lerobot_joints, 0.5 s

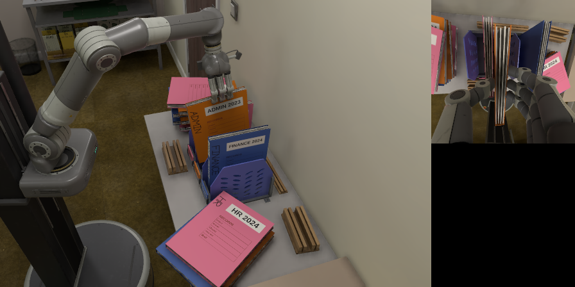R joints 6 32 46 77 -59 93 88, 641 219 404, 13 -9 -99, 24 -96 12, 20, tips 0 -27 176, 30 15 177, 0 16 178, -30 16 178. Torso joints 732. Base. Camera 578 -915 1181, 3 74 -67, 100 -4 1
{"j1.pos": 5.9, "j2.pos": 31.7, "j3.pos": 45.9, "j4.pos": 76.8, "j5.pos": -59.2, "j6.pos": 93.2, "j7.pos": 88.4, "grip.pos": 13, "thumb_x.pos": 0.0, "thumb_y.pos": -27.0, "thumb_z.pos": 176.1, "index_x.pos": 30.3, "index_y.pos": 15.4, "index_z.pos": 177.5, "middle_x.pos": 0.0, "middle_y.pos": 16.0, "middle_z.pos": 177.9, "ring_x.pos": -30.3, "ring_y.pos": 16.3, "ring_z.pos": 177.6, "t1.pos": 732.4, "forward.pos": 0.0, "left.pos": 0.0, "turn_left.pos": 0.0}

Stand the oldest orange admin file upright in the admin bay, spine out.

{"j1.pos": 9.4, "j2.pos": 31.7, "j3.pos": 48.3, "j4.pos": 85.7, "j5.pos": -57.6, "j6.pos": 81.6, "j7.pos": 97.0, "grip.pos": 3, "thumb_x.pos": 0.0, "thumb_y.pos": -5.5, "thumb_z.pos": 168.0, "index_x.pos": 30.3, "index_y.pos": 4.4, "index_z.pos": 173.1, "middle_x.pos": 0.0, "middle_y.pos": 6.3, "middle_z.pos": 174.0, "ring_x.pos": -30.3, "ring_y.pos": 6.1, "ring_z.pos": 174.1, "t1.pos": 732.2, "forward.pos": 0.0, "left.pos": 0.0, "turn_left.pos": 0.0}
